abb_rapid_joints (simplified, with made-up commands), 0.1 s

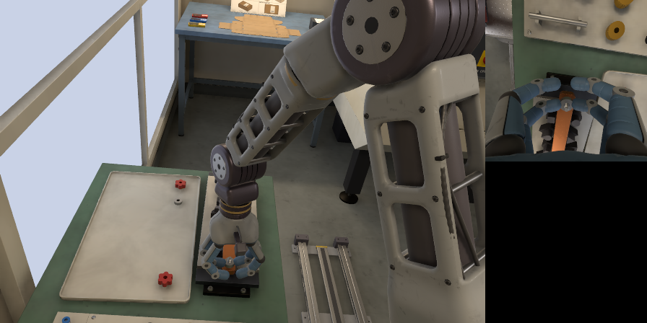R joints 56 24 125 5 38 -68, 527 -327 887, -3 13 -99, 99 15 -1, 13, tips 18 -15 131, 18 14 131, -18 16 131, -18 -16 131. Torso joints 385. Base. Camera 577 201 1518, -7 -83 -56, -99 2 10
MoveAbsJ [55.9,23.5,125.4,4.5,38.3,-68.2], v10, fine, tool0;
g_MoveTo 13.0;
Set_thumb [18.3,-14.6,130.7];
Set_index [18.4,14.4,130.5];
Set_middle [-18.4,15.9,131.0];
Set_ring [-18.4,-15.6,130.7];
Set_torso [385.5];
Set_base [0.0,0.0,0.0];

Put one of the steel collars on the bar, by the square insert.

MoveAbsJ [55.8,24.1,125.6,4.6,37.4,-68.3], v40, fine, tool0;
Set_thumb [18.3,-14.0,131.0];
Set_index [18.4,14.6,130.6];
Set_middle [-18.4,4.9,125.0];
Set_ring [-18.4,-4.6,125.6];
Set_base [0.0,0.3,0.0];
